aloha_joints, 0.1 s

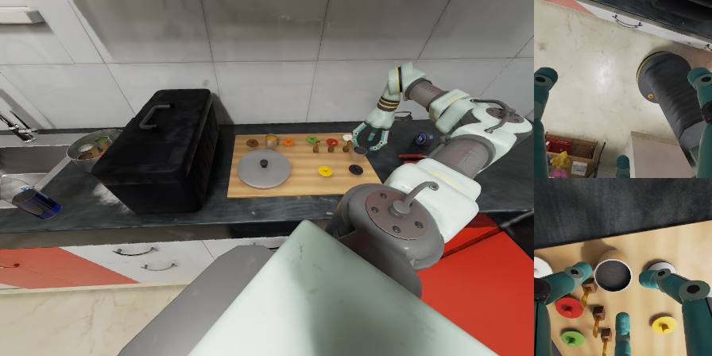R joints 90 108 -89 72 -127 112 13, 166 -763 103, 0 0 -100, -8 100 0, 62, tips 0 -46 148, 24 14 146, -38 21 147. L joints 136 22 -114 61 -102 136 -105, 522 192 435, 0 0 -100, 0 -100 0, 142, tips 0 82 147, 71 -41 147, -71 -41 147. Torso joints 350. Base. Head -48 48. Camera 77 -61 542, 45 -50 -75, -74 -67 0
[2.367, 0.384, -1.987, 1.064, -1.784, 2.370, -1.834, 1.00, 0.000, 0.082, 0.147, 0.071, -0.041, 0.147, -0.071, -0.041, 0.147, 1.577, 1.884, -1.546, 1.257, -2.216, 1.946, 0.226, 0.44, 0.000, -0.046, 0.148, 0.024, 0.014, 0.146, -0.038, 0.021, 0.147, 0.350, 0.000, 0.000, 0.000, -0.836, 0.837]

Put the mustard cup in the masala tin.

[2.367, 0.383, -1.987, 1.064, -1.784, 2.370, -1.834, 1.00, 0.000, 0.082, 0.147, 0.071, -0.041, 0.147, -0.071, -0.041, 0.147, 1.594, 1.880, -1.584, 1.251, -2.199, 1.914, 0.240, 0.44, 0.000, -0.047, 0.148, 0.024, 0.014, 0.147, -0.038, 0.021, 0.147, 0.350, 0.000, 0.000, 0.000, -0.836, 0.837]
